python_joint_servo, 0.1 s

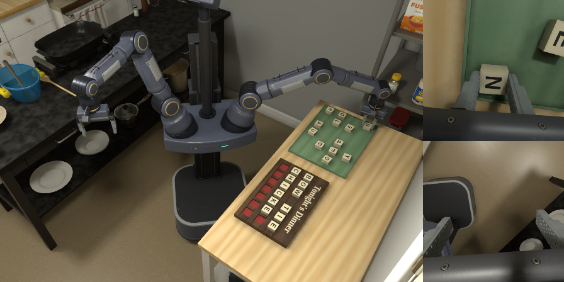R joints 60 -4 29 83 -15 90 -33, 311 -464 299, 0 0 -100, 0 -100 0, 110. L joints 74 43 -11 46 5 71 -122, 165 788 31, 0 0 -100, -64 -77 0, 33. Torso joints 500. Base. Camera 1422 -132 1338, -69 7 -72, 12 99 -2
right.servo_j([1.053, -0.073, 0.504, 1.457, -0.261, 1.564, -0.569])
right.gripper.move(0.110)
left.servo_j([1.297, 0.755, -0.195, 0.806, 0.088, 1.243, -2.122])
left.gripper.move(0.033)
torso.move(0.500)
base.move(0.000, 0.000, 0.000)

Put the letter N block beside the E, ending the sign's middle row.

left.servo_j([1.296, 0.743, -0.196, 0.797, 0.086, 1.264, -2.121])
left.gripper.move(0.024)
